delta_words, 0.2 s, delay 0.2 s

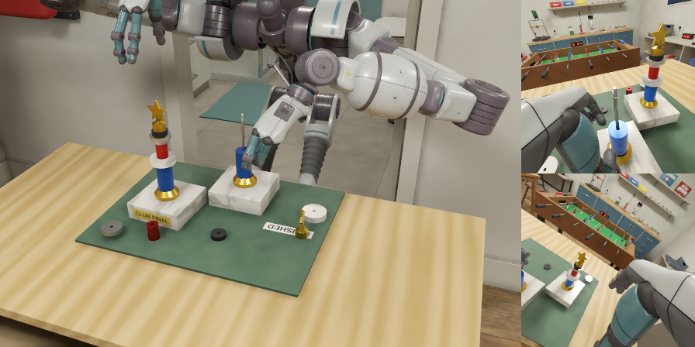R -276 391 1260, 0 100 0, -36 0 -93, 119, tips 21 -14 152, 30 130 154, 6 130 155. L -26 608 1095, -39 91 15, 35 -1 94, 29, tips 24 -24 134, 25 -93 136, 9 -54 92. Camera 1558, -1 51 86, 100 1 0

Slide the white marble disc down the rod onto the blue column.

R right 1 L right 75 down 23 near 27 ccw 15 open 10t496507511i498493511m500500501
